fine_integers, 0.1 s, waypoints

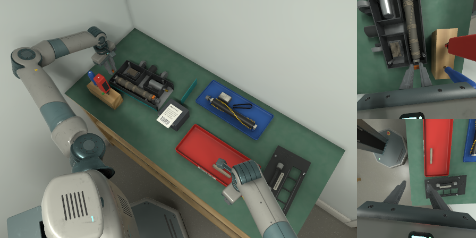R 504 -37 266, 0 0 -100, 94 34 0, 72. L 216 816 106, 0 0 -100, -81 -59 0, 19. Base. Camera 303 -175 1297, 10 43 -89, 93 -36 -7
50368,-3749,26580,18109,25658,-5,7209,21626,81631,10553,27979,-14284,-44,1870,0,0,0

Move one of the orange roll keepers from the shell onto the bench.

50369,-3796,26576,18100,25651,25,7209,19934,85306,7224,27973,-14304,-40,0,-3,36,-2
